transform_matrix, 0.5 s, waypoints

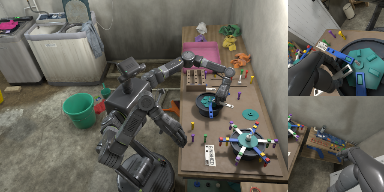R 433 -259 501, 0 0 -100, 100 0 0, 96, tips 15 -12 123, 21 106 124, 4 106 125, -13 107 122, -28 104 102. L 461 417 137, 0 1 -100, 12 99 1, 16, tips 16 -30 125, 24 -61 125, 6 -60 125, -10 -43 56, -22 -42 51. Base. Camera 749 -856 1352, -44 61 -66, 86 50 -12
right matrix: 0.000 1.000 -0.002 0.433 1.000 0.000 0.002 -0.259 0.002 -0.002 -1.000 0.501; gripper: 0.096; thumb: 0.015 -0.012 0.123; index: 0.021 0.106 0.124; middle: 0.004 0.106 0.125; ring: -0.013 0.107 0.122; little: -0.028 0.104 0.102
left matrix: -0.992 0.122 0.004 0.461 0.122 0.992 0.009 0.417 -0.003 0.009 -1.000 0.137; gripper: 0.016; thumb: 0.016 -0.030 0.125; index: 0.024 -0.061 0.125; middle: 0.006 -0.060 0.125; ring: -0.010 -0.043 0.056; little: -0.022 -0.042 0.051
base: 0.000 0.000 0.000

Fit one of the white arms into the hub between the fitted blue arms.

right matrix: 0.000 1.000 -0.003 0.433 1.000 0.000 0.003 -0.259 0.003 -0.003 -1.000 0.501
left matrix: -0.986 0.163 0.022 0.460 0.163 0.987 -0.006 0.414 -0.023 -0.003 -1.000 0.131; gripper: 0.001; thumb: 0.017 -0.052 0.118; index: 0.022 -0.051 0.122; middle: 0.005 -0.048 0.119; ring: -0.010 -0.044 0.055
